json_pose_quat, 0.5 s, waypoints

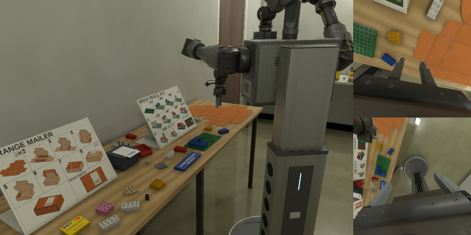R 318 6 485, 0 0 -100, 0 -100 0, 110. L 532 198 151, 3 4 -100, 86 -51 0, 40. Base. Camera -1107 558 633, 95 -5 -32, -6 -100 -3
{"right": {"position": [0.318, 0.006, 0.485], "rotation": [0.000, -1.000, 0.001, 0.000], "gripper": 0.110}, "left": {"position": [0.532, 0.198, 0.151], "rotation": [0.011, -0.868, -0.497, -0.023], "gripper": 0.040}, "base": [0.000, 0.000, 0.000]}

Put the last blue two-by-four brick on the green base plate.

{"right": {"position": [0.317, 0.007, 0.485]}, "left": {"position": [0.532, 0.199, 0.152]}, "base": [0.017, 0.003, 0.320]}
